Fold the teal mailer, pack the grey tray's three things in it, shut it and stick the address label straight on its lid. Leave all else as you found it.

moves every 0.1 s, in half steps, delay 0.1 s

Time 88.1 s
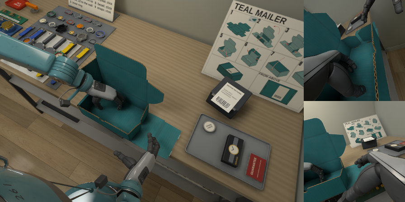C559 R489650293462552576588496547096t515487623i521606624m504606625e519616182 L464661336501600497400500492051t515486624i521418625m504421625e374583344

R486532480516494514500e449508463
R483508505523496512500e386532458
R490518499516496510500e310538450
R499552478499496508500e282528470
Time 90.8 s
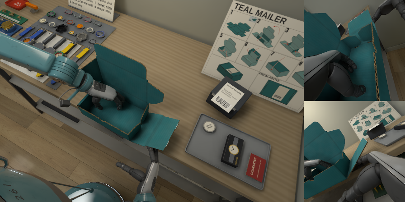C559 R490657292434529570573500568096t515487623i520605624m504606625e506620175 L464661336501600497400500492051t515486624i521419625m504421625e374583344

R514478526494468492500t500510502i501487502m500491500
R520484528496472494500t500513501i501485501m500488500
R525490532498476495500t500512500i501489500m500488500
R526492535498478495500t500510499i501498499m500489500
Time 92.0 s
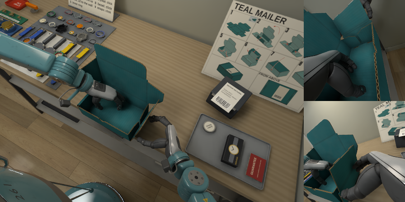C559 R501644309418540541545500590065t515506624i521586625m504587625e543599203 L464661336501600497400500492051t515486624i521419625m504421624e374583344

R486458523492516497500
R478456520490524499500t500498500i501504500m500502500e525454526
R473462516488528498500e514472526
R472476513485528495500t500497500i500502500m500502500e508486532
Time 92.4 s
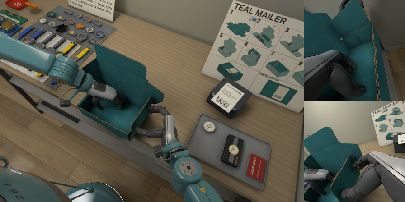C559 R498636314425544549557504582068t515506624i522589625m504588625e548590209 L464661336501600497400500492051t515486624i521419625m504421624e374583344

R476490515484530492500i499500500e503500541
R478504515482532490500t501496500i499501500m500503500
R478512515481532489500t501492500i500505500m500507500
R480514516480532491500t502492500i500505500m500506500
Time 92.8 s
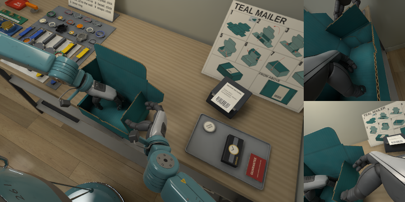C559 R493634317440555558574509567074t514502624i521591625m504591625e548592219 L464661336501600497400500492051t515486624i521419625m504421624e374583344

R485518514478532490500t502493500
R492520512478532490500
R496522511478532490500t502498500e472526569
R498524512477530492500t502496500i500504500m500504500
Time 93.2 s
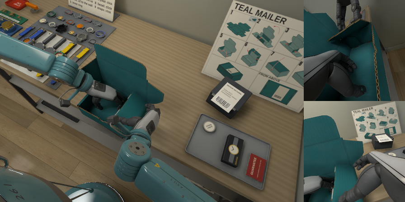C559 R491638318458568560587513547087t515493624i521595625m504596625e543598232 L464661336501600497400500492051t515486624i521419625m504421624e374583344

R499526515479524495500t501496500i500505500m500505500
R502528513481516500500
R504530512485504505500i500502500
R505532510488496509500t500502501
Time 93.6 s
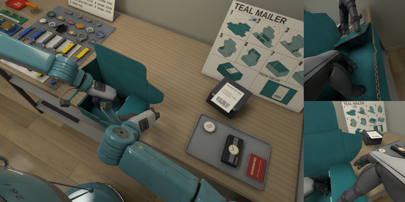C559 R491644320467577554593517532096t516488623i521600625m504600625e539601240 L464661336501600497400500492051t515486624i521419625m504421625e374583344

R505528510493496508500t499504501
R504520508494496506500
R502512505t498506502
Rt498507502
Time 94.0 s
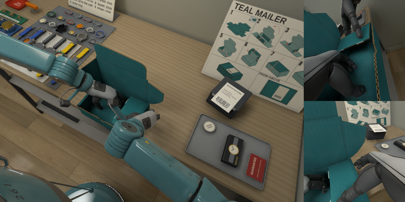C559 R491649321461578548591524534096t516488623i521601625m504600625e539601239 L464661336501600497400500492051t515486624i521419625m504421625e374583344

Rt498507502
hold
Rt499504500
Rt499504500
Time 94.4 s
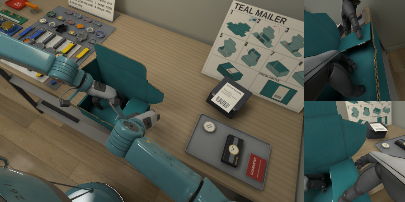C559 R491649321461578548591524534092t515493625i521601625m504600625e539601239 L464661336501600497400500492051t515486624i521419625m504421625e374583344

hold
Rt499502500
hold
R501504503t499500501i500501500m500501500
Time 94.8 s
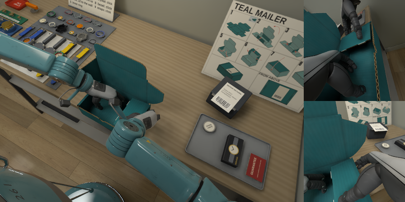C559 R491649321461578548591524534091t515494624i521601625m504600625e539601239 L464661336501600497400500492051t515486624i521419625m504421625e374583344

R501508503501496503500
R501514503501492503500
R502518501501490503500t499500500m500501500
R501518503498490499500t500504500i500494500m500495500
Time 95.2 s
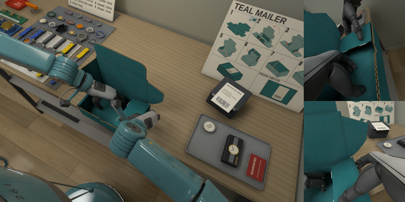C559 R492651321457577547589525538093t516493625i521602625m504601625e540601237 L464661336501600497400500492051t515486624i521419625m504421625e374583344

R501512504492494493500
R500506506486498485500i500500501e492492535
R499504508483500481500t498506500m500496500
R500504511481500481500t498511500m500492500
